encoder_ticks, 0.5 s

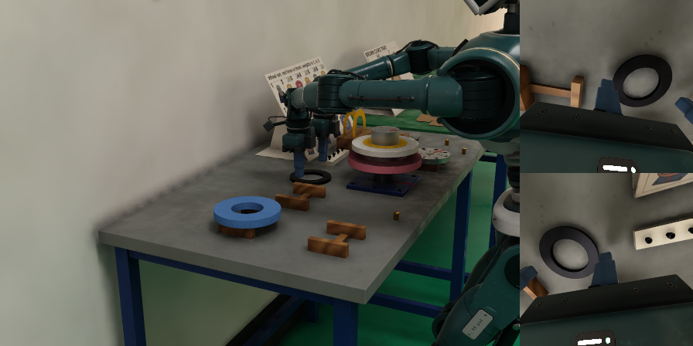R joints 86 30 -101 73 -89 76 44, 554 -174 45, 0 3 -100, -1 -100 -3, 0. L joints 86 -2 -105 49 -81 75 50, 557 -21 42, 0 -3 -100, 0 -100 3, 0. Torso joints 420. Base. Camera -205 1558 620, 47 -83 -31, -88 -48 -3
3026,2388,902,2882,1037,2909,2550,0,3030,2023,849,2604,1122,2902,2622,0,420,0,0,2048

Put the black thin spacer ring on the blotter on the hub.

3012,2379,900,2865,1030,2893,2544,0,3018,2019,843,2596,1115,2890,2620,1,420,0,0,2048
